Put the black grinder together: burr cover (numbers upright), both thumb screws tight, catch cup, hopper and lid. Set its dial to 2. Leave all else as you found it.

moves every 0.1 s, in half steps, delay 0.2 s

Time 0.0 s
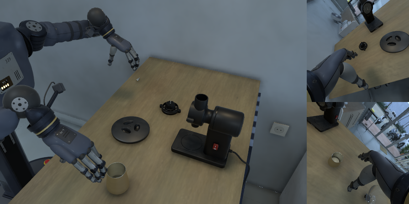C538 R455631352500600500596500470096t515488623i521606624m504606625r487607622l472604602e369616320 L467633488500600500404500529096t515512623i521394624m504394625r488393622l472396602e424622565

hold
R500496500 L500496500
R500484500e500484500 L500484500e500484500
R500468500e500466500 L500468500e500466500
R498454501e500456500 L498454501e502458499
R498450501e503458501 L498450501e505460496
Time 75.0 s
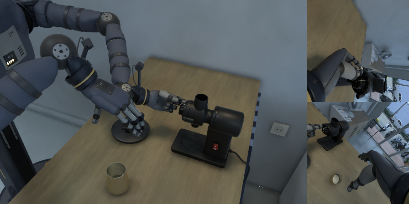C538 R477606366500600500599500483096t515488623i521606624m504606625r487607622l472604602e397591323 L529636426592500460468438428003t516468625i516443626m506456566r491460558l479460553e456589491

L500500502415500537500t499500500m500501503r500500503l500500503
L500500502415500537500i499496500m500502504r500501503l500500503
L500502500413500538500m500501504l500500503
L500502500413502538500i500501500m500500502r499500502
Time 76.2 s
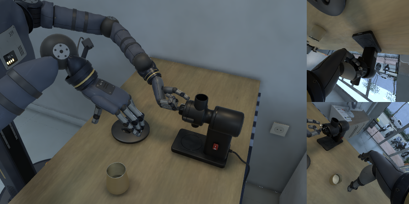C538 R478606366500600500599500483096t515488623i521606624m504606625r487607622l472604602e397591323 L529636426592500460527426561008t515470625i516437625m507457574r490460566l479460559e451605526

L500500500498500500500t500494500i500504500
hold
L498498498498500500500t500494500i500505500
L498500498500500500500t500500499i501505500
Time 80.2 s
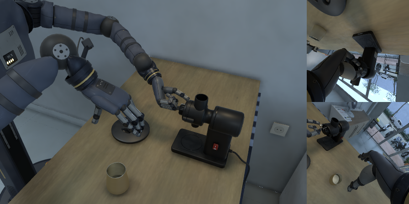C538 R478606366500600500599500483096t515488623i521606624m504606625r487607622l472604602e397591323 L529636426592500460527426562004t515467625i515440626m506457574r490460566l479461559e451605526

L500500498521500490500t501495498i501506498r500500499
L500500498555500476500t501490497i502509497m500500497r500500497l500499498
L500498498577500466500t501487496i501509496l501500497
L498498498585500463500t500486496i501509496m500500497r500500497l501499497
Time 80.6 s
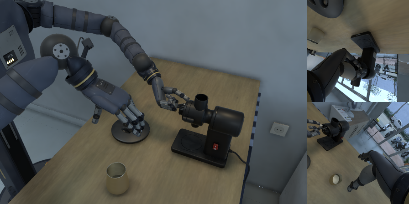C538 R478606366500600500599500483096t515488623i521606624m504606625r487607622l472604602e397591323 L529636426592500460523418553001t515467624i516446626m506456574r490460566l479461559e452604525

L498500498587500462500i501510496m500500497r500500497l501499498
L498500498587500462500m500500497r500500497l500500498
L498500498585500463500m500500497r500500497l500500498
L497502496585500463500
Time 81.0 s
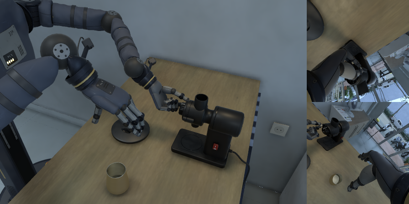C538 R478606366500600500599500483096t515488623i521606624m504606625r487607622l472604602e397591323 L530636427592500460497400494000t516466624i516446625m506456570r490460562l479460556e456595514

L497502496587498462500t499488496m500500497r500499497l500499498
L497502496587498464500e493486416
L497502496566500472500
L497504496532500486500i502511496m500500497r499499498l500499498
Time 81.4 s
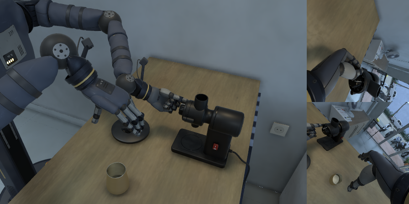C538 R477606366500600500599500483096t515488623i521606624m504606625r487607622l472604602e397591323 L530636427592499460472428436000t517466624i516445625m506456567r491459559l479460553e457590498

hold
hold
Lt498489497m500499499r500498499
L498504498502500502500t499494498i501506498r500499500
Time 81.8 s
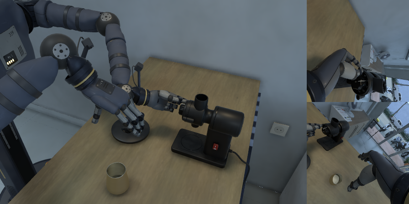C538 R478606366500600500599500483096t515488623i521606624m504606625r487607622l472604602e397591323 L530635427592499460466447423000t517465624i516445626m506456564r490458556l478458551e456589490

L498504498504500501500t501500500i499500500m500500501r500501500
L498504498483500509500t500501500i500499500m500501501
L498504498447500524500t500503500i500497500
L500502500423500534500t499504500i500497500
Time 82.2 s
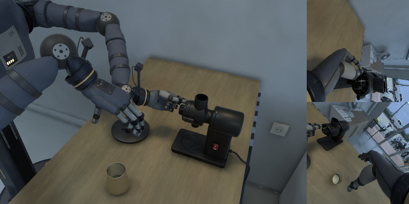C538 R477606366500600500599500483096t515488623i521606624m504606625r487607622l472604602e397591323 L530635427592500460466447422002t518466624i516444626m506455564r490458556l478458551e456589490

L500500502415500537500i499497500
L500500502415500537500i499495500m500500502r500501502l500501501
L500500502413502538500t499499500r500501504l500501503
L500500500413502538500m500501507r500501507l500501503e489530577
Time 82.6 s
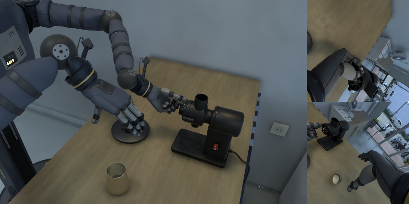C538 R477606366500600500599500483096t515488623i521606624m504606625r487607622l472604602e397591323 L529636426592500461485408465007t517470624i516440626m506456564r490459556l478458551e457591502

L500500500413502538500t499499500m500500505l501502506
L500500500413500538500t499500500m500499504r500500504l501501504
L498502502413500538500m500500502r500500502l501501504
L500500502434502528500m500500502r500500502
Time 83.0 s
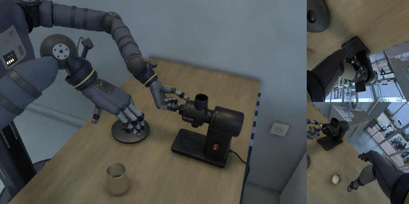C538 R478606366500600500599500483096t515488623i521606624m504606625r487607622l472604602e397591323 L529636426592500460513405528008t516469624i515437626m507456570r490460563l479461556e455597518

L500500502468502512500m500500502
Lm500500502
hold
L500500500500500500500
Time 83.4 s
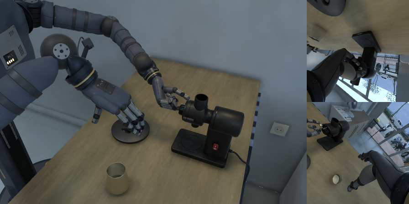C538 R478606366500600500599500483096t515488623i521606624m504606625r487607622l472604602e397591323 L529636426592500460527426561008t516469624i515437626m507456573r490460565l479461559e452605526

Lt500495500i501507500r500500501
L500498500498500502500
Lt500495500i501507500
L500500498500500500500t499500500i501507500
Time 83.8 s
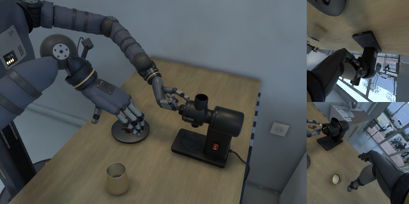C538 R478606366500600500599500483096t515488623i521606624m504606625r487607622l472604602e397591323 L529636426592500460527426562004t515467625i516440626m507456574r490460566l479461559e451605526

L500502498521500490500t499497499i500504499
L500502498555500476500t500492497i501508497m500500499r500499498l500499499
L500500498577500466500t501486496i501510496m500500497r500500497l500500497
L498498498585500463500t501486496i502510496r500500497l501500497
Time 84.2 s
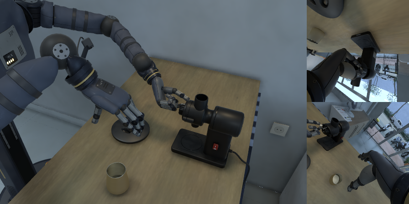C538 R478606366500600500599500483096t515488623i521606624m504606625r487607622l472604602e397591323 L529636426592500460523418553001t515467625i516445626m507456574r490460566l479461559e452604525

L498500498587500462500m500500497r500500497l501500497
L497500496587500462500t500488496m500500497r500500497
L497500496587500462500m500500497r500500497l500500498
L498502498585500463500m500500497r500500497l500500498
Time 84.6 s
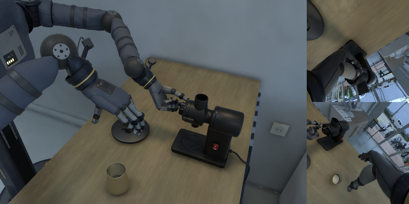C538 R478606366500600500599500483096t515488623i521606624m504606625r487607622l472604602e397591323 L530636427592500460497400494000t517466625i517446625m507456570r490460562l479461556e456595514

L498502498585500463500
L497502496587498462500m500500497r500499497l500499498
L497502496568498472500
L497502496532500486500t498488496m500500497
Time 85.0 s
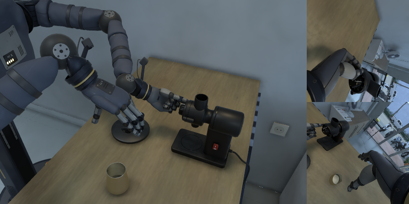C538 R477606366500600500599500483096t515488623i521606624m504606625r487607622l472604602e397591323 L530636427591499459471428437000t517466624i517446625m507456567r490460559l479461553e457590498

hold
L498504498502500502500m500499498r499499499l500499499
hold
hold
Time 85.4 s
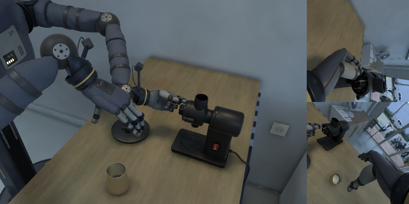C538 R478606366500600500599500483096t515488623i521606624m504606625r487607622l472604602e397591323 L530635427591499460465447423000t517465624i517445626m507456563r490459557l479460552e456589491

L498504498500500500500t499494498i500506498
L498504498496500503500t500501500i500501500m500501501r501500500l500501501
L498506498466500516500t500502500i500499500e504494524
L498506498432500530500t500503500i500497500
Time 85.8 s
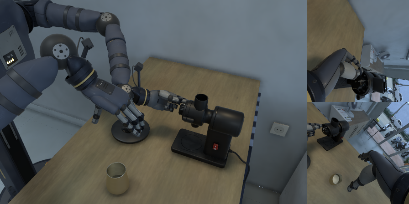C538 R477606366500600500599500483096t515488623i521606624m504606625r487607622l472604602e397591323 L530635427592500460466447422001t517465624i516445626m507455563r490459557l478459551e456589490

L500502500417500537500t500503500i500496500
L500500502415500537500t500503500i500496500
L500498502415502537500
L500500500413502538500t499500500i499497500m500500502r499500503l501500502
